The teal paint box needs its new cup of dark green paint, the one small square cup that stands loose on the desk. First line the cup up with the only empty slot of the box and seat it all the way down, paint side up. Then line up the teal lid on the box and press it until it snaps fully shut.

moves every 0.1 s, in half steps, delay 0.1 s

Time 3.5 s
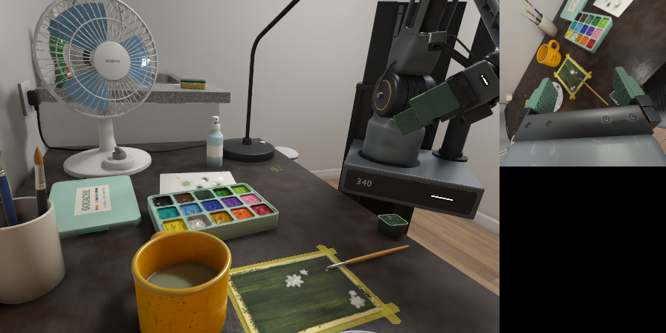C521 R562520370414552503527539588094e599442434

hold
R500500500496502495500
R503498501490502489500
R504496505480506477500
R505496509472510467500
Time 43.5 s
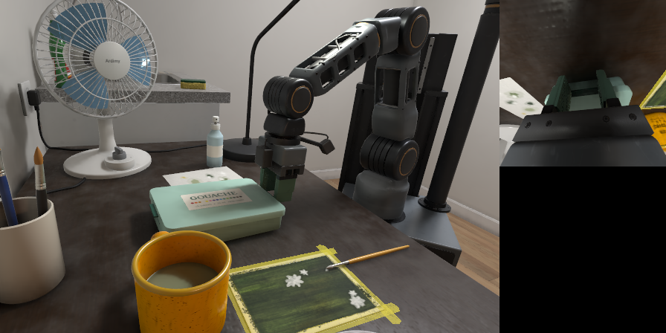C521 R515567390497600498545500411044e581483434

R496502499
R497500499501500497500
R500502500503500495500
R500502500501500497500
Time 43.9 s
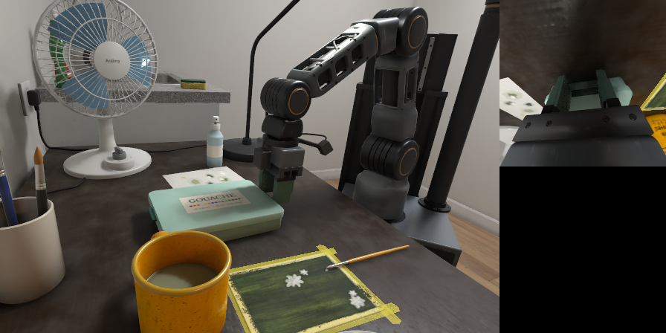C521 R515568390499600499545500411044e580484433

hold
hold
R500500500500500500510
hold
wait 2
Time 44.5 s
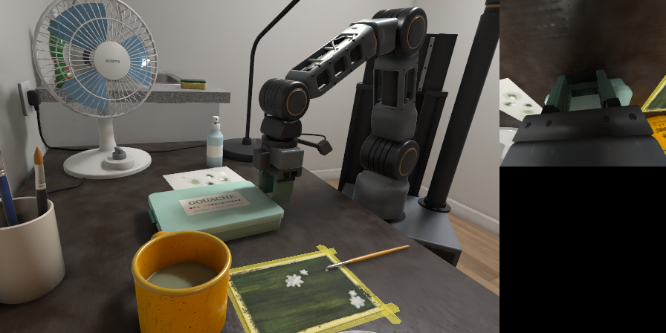C521 R515568390500600500545500411044e579484433

hold
hold
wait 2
R502484499
R500468500
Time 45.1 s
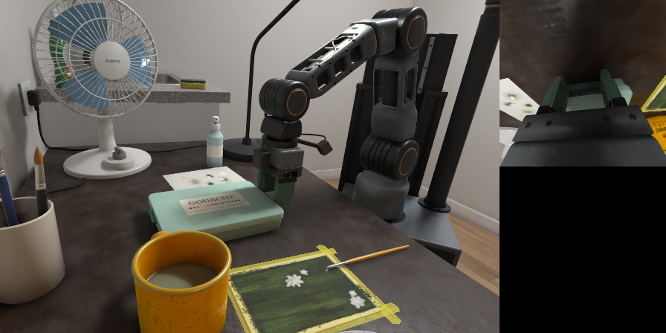C521 R515568390500600500545500411054e579484433

R483460493497500505500
R460460482494500513500
R434474467492500520500
R414488457489500525500
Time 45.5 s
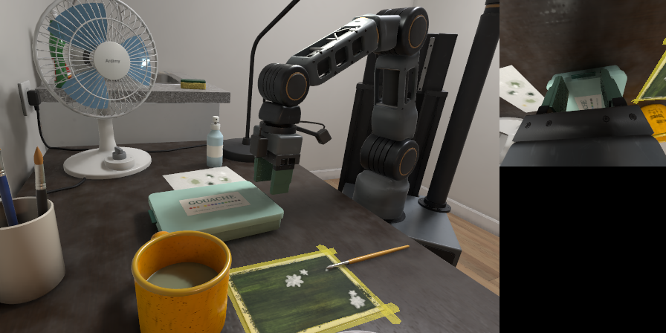C521 R511561388495600497545500411054e580484434

R404496452485500526500
R405496454485500526500
R420500461489500525500
R440504471490500520500
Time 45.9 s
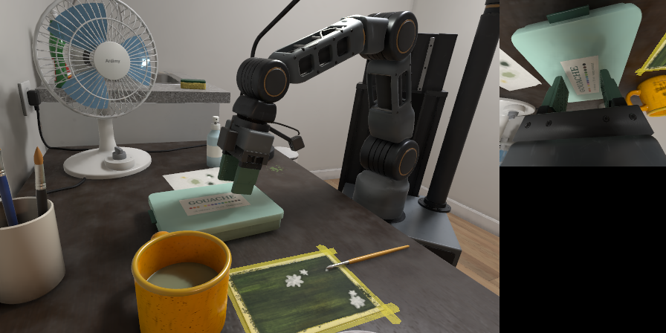C521 R492558378477597488545500411054e571487428

R465516482494500513500
R482528491
R494530496
R498522501
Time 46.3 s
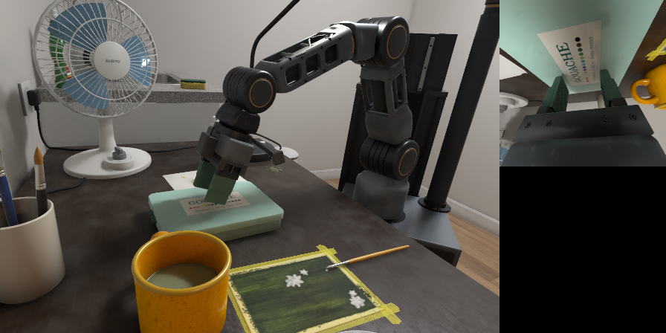C521 R483562374469594484545500411054e567490425

R501518502
R501520502
R501528502
R501534502
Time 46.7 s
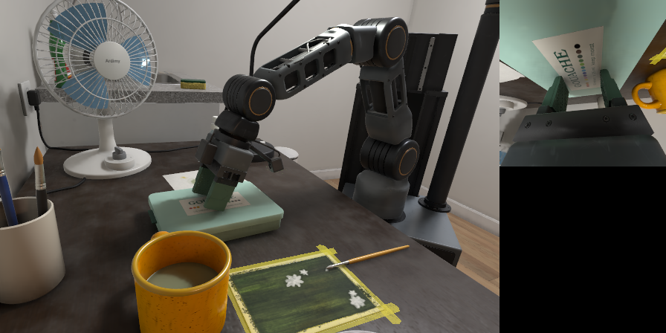C521 R483564374468593484545500411054e566490425

hold
hold
R501532502
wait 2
R501514502
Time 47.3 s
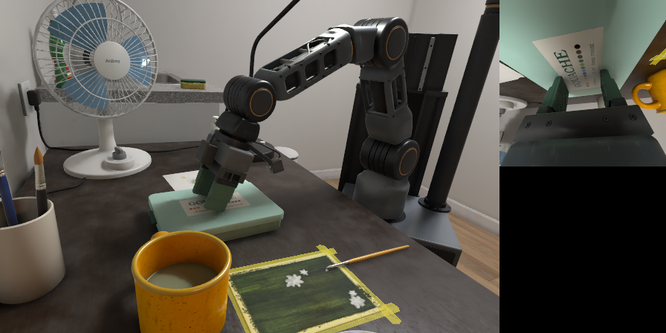C521 R483564373467593484545500411054e566490425

R501494502501500497540
R506464506
R516434510
R532424519
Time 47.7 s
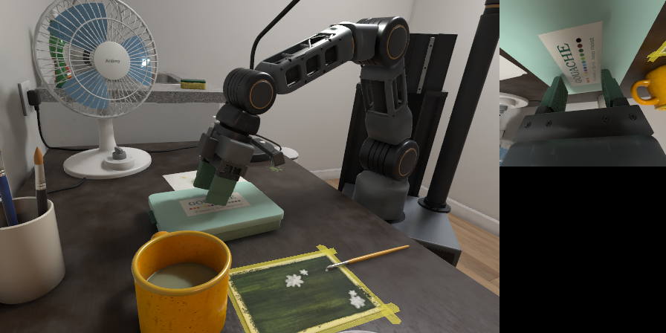C521 R484559374468593484545500411062e567490426

R542430526
R537446523
R526464515
R513484506
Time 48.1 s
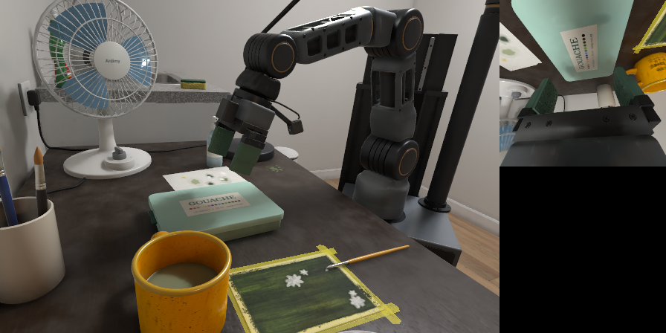C521 R491546379468593484545500411094e577485432

hold
hold
hold
hold
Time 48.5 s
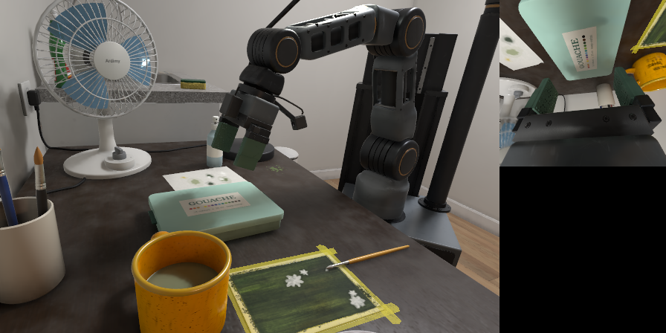C521 R492545380468593484545500411094e579484433

hold
hold
hold
hold
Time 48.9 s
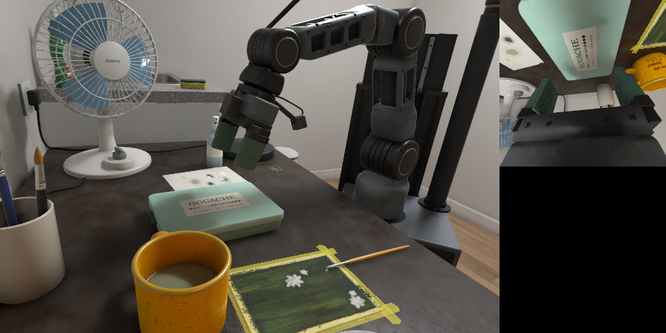C521 R492545380468593484545500411094e578484433

done
